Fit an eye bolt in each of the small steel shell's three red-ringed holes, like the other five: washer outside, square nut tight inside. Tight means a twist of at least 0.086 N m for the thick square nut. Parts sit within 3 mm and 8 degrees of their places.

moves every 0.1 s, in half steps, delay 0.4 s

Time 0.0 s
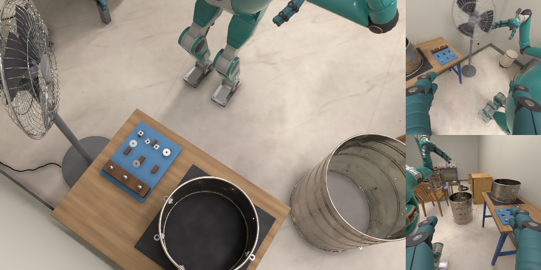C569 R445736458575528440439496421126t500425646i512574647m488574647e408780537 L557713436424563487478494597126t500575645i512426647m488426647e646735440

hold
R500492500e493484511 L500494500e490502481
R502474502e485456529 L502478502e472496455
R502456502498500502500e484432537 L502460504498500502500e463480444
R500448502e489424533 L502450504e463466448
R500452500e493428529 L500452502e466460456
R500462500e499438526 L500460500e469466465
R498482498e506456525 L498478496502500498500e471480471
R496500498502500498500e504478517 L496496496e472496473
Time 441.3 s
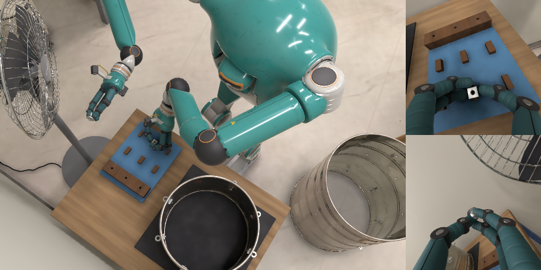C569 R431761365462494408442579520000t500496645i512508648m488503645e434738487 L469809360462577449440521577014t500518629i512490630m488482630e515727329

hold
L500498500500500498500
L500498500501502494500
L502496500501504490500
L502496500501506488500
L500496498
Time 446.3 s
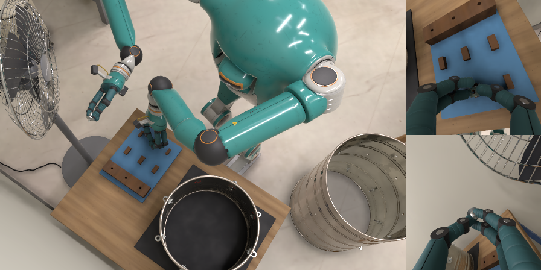C569 R431761365462494408442579520000t500496645i512508648m488503645e434738487 L470807360489589457442530576006t500514629i512493630m488487631e515725329

Lm500503499
Lm500501500
Lt500501500i500499500m500499500
Lt500503500i500497500m500498500
Lt500504501i500496500m500496500
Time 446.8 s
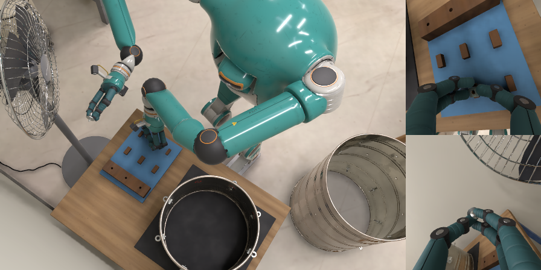C569 R431761365462494408442579520000t500496645i512508648m488503645e434738487 L470808360493590458442531576005t500513628i512493630m488487631e515726329

Lt500506501i500495500m500495500
Lt500504501i500492501m500497500
hold
hold
Li500497500
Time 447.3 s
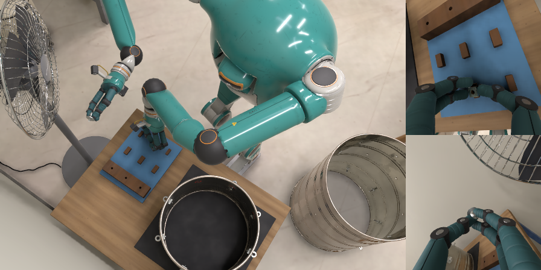C569 R431761365462495408442579520000t500496645i512508648m488503645e434738487 L470809360493591458442531576011t500516628i512491630m488484631e515726329

hold
Li500499500
Lt500500501
L500496500497502510500
L500492500494504522500
L502494500491504527500
L502496500491504529500
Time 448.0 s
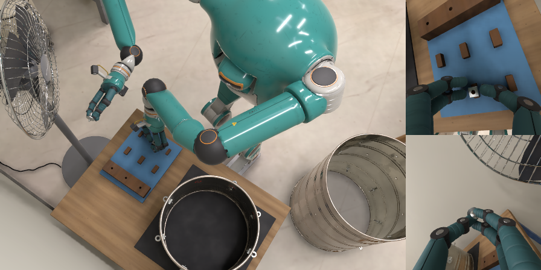C569 R431761365462494408442579520000t500496645i512508648m488503645e434738487 L470809360493590458442531576019t500519629i512483631m488482631e515726329

L502498500491506529500
L500500500491506527500e500496500
L500500502493504525500
L500500502494504523500
L502502500496502516500
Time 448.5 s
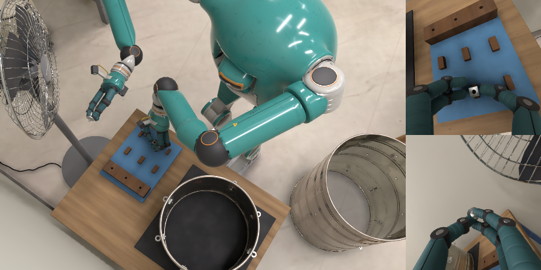C569 R431761365462494408442579519000t500496645i512508648m488503645e434738487 L470807360476585454439524576019t500519630i512483631m488482631e516725327

hold
L500500498498500502500
hold
hold
hold
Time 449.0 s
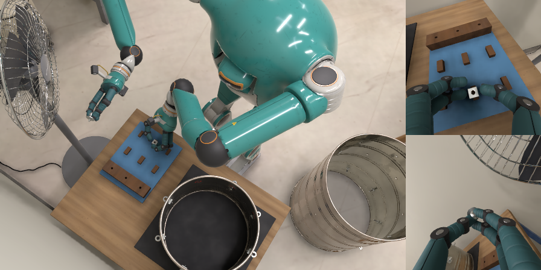C569 R431761365462494408442579520000t500496645i512508648m488503645e434738487 L469807360456575451438514577019t500519630i512483631m488482631e516725327

hold
L500502500500502500500
L502506500500504500500
hold
L502504500500502500500
hold
Lt500495500i500505500m500505500
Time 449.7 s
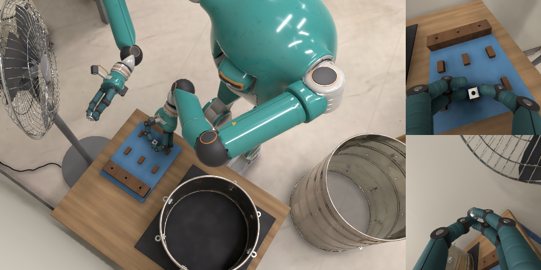C569 R431761365462494408442579520000t500496645i512508648m488503645e434738487 L469807360455574450439515578019t500519630i512483631m488482631e516726327

hold
Lt500495500i500505500m500505500
Lt500496500i500505500m500506500
Lt500502499i500505500m500501499
Lt500502499i500505500
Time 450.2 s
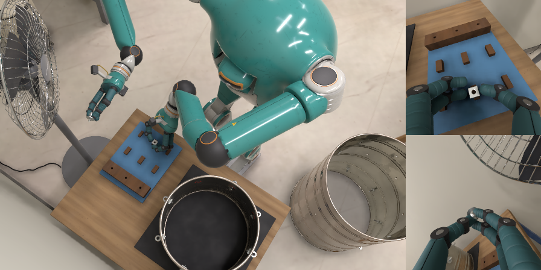C569 R431761365462494408442579520000t500496645i512508648m488503645e434738487 L470808360454574451440515579015t500517630i512484631m488484631e516726327

Li500505500
Lt500499500i500502500
Lt500497499i500500499m500502499
Li500500499m500503499
Lt500497499i500501499
